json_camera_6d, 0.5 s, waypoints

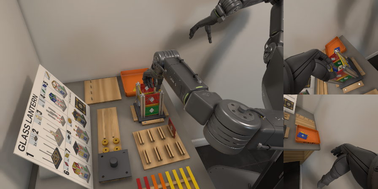R 286 -271 1022, 1 77 63, -85 -33 42, 81, tips 13 -10 103, 18 89 104, 3 90 105, -11 90 102, -24 88 86. L 57 -31 850, 1 77 64, 37 59 -72, 15, tips 13 -25 104, 18 -53 105, 3 -53 105, -10 -54 102, -23 -55 92. Base. Camera 695, -1 -77 -64
{"right": {"position": [0.286, -0.271, 1.022], "rotation": [-0.535, 0.538, -0.651, -0.845, -0.334, 0.417], "gripper": 0.081, "thumb": [0.013, -0.010, 0.103], "index": [0.018, 0.089, 0.104], "middle": [0.003, 0.090, 0.105], "ring": [-0.011, 0.090, 0.102], "little": [-0.024, 0.088, 0.086]}, "left": {"position": [0.057, -0.031, 0.850], "rotation": [0.930, -0.241, 0.278, 0.368, 0.588, -0.720], "gripper": 0.015, "thumb": [0.013, -0.025, 0.104], "index": [0.018, -0.053, 0.105], "middle": [0.003, -0.053, 0.105], "ring": [-0.010, -0.054, 0.102], "little": [-0.023, -0.055, 0.092]}, "base": [0.000, 0.000, 0.000]}

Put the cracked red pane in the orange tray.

{"right": {"position": [0.286, -0.271, 1.022], "rotation": [-0.535, 0.538, -0.652, -0.845, -0.334, 0.417], "gripper": 0.081, "thumb": [0.013, -0.010, 0.103], "index": [0.018, 0.089, 0.104], "middle": [0.003, 0.090, 0.105], "ring": [-0.011, 0.090, 0.102], "little": [-0.024, 0.088, 0.086]}, "left": {"position": [0.055, -0.003, 0.871], "rotation": [0.933, -0.236, 0.271, 0.360, 0.589, -0.723], "gripper": 0.016, "thumb": [0.013, -0.025, 0.105], "index": [0.017, -0.053, 0.105], "middle": [0.003, -0.053, 0.105], "ring": [-0.010, -0.054, 0.102], "little": [-0.023, -0.055, 0.092]}, "base": [0.000, 0.000, 0.001]}
